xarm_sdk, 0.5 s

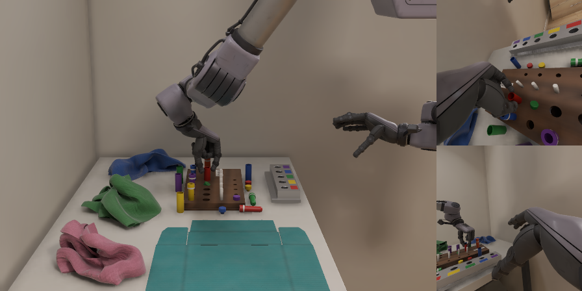R 489 60 131, -6 89 -44, 70 35 62, 96, tips 15 -12 123, 26 105 124, 5 106 125, -16 106 122, -40 102 103. L 447 453 56, 0 0 -100, -69 72 0, 10, tips 15 -29 124, 22 -65 125, 5 -43 74, -11 -40 66, -27 -38 60. Base. Camera -1129 424 533, 97 0 -25, 0 -100 0
right.set_servo_cartesian([488.5, 60.4, 131.4, 125.5, -40.3, 159.1])
right.set_gripper_position(850)
right.move_thumb(15.1, -12.1, 123.1)
right.move_index(25.9, 105.5, 124.4)
right.move_middle(5.0, 106.4, 125.3)
right.move_ring(-16.1, 106.2, 121.7)
right.move_little(-39.7, 102.0, 103.2)
left.set_servo_cartesian([447.2, 452.6, 55.9, 179.9, 0.1, -136.1])
left.set_gripper_position(91)
left.move_thumb(14.7, -28.7, 124.1)
left.move_index(22.0, -64.6, 125.4)
left.move_middle(5.0, -43.4, 73.9)
left.move_ring(-11.3, -40.2, 66.0)
left.move_little(-27.0, -37.6, 59.5)
base.move(0.0, 0.0, 0.0)

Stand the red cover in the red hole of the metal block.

right.move_thumb(15.0, -12.0, 123.1)
right.move_index(25.9, 105.4, 124.4)
right.move_ring(-16.1, 106.2, 121.8)
left.set_servo_cartesian([447.2, 452.6, 53.9, 179.9, 0.1, -136.1])
left.set_gripper_position(31)
left.move_thumb(15.6, -32.4, 124.2)
left.move_index(21.7, -59.6, 125.6)
left.move_middle(5.0, -42.7, 74.5)
left.move_ring(-11.3, -40.9, 66.0)
left.move_little(-27.0, -37.3, 60.2)
